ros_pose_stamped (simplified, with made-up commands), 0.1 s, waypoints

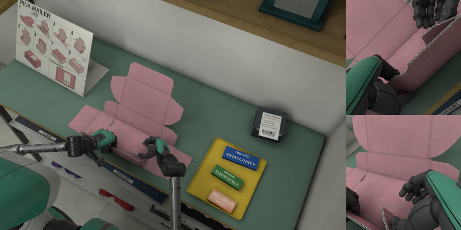R 491 -97 56, -12 74 -67, 99 8 -10, 38, tips 16 21 124, 21 75 125, 4 75 125, -12 75 122, -27 76 110. L 456 31 19, 8 -3 -100, -96 28 -8, 0, tips 17 -39 122, 19 -51 125, 7 -49 125, -12 -47 121, -28 -49 109. Base. Camera 2 -426 1208, 50 21 -84, 40 -91 1
right_pose: {position: {x: 0.4912, y: -0.0975, z: 0.0561}, orientation: {x: -0.634, y: -0.657, z: -0.243, w: 0.328}}
right_gripper: {position: 0.0385}
right_thumb: {thumb_x: 0.0161, thumb_y: 0.0213, thumb_z: 0.1241}
right_index: {index_x: 0.0210, index_y: 0.0747, index_z: 0.1250}
right_middle: {middle_x: 0.0037, middle_y: 0.0749, middle_z: 0.1250}
right_ring: {ring_x: -0.0125, ring_y: 0.0749, ring_z: 0.1217}
right_little: {little_x: -0.0273, little_y: 0.0764, little_z: 0.1096}
left_pose: {position: {x: 0.4556, y: 0.0305, z: 0.0187}, orientation: {x: -0.600, y: 0.798, z: -0.036, w: 0.023}}
left_gripper: {position: 0.0000}
left_thumb: {thumb_x: 0.0170, thumb_y: -0.0390, thumb_z: 0.1221}
left_index: {index_x: 0.0195, index_y: -0.0514, index_z: 0.1248}
left_middle: {middle_x: 0.0067, middle_y: -0.0495, middle_z: 0.1249}
left_ring: {ring_x: -0.0124, ring_y: -0.0466, ring_z: 0.1211}
left_little: {little_x: -0.0278, little_y: -0.0486, little_z: 0.1094}
base: {forward: 0.0000, left: 0.0000, turn_left: 0.000}

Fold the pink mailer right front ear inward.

right_pose: {position: {x: 0.5063, y: -0.1564, z: 0.0561}, orientation: {x: -0.652, y: -0.638, z: -0.265, w: 0.311}}
right_gripper: {position: 0.0392}
right_thumb: {thumb_x: 0.0152, thumb_y: 0.0189, thumb_z: 0.1241}
right_index: {index_x: 0.0208, index_y: 0.0752, index_z: 0.1247}
right_middle: {middle_x: 0.0038, middle_y: 0.0744, middle_z: 0.1255}
right_ring: {ring_x: -0.0125, ring_y: 0.0750, ring_z: 0.1216}
right_little: {little_x: -0.0273, little_y: 0.0757, little_z: 0.1095}
left_pose: {position: {x: 0.4556, y: 0.0361, z: 0.0068}, orientation: {x: -0.602, y: 0.798, z: -0.021, w: 0.017}}
left_thumb: {thumb_x: 0.0189, thumb_y: -0.0649, thumb_z: 0.1097}
left_index: {index_x: 0.0196, index_y: -0.0338, index_z: 0.1164}
left_middle: {middle_x: 0.0049, middle_y: -0.0390, middle_z: 0.1194}
left_ring: {ring_x: -0.0117, ring_y: -0.0437, ring_z: 0.1195}
left_little: {little_x: -0.0278, little_y: -0.0485, little_z: 0.1093}
base: {forward: 0.0001, left: 0.0000, turn_left: 0.000}
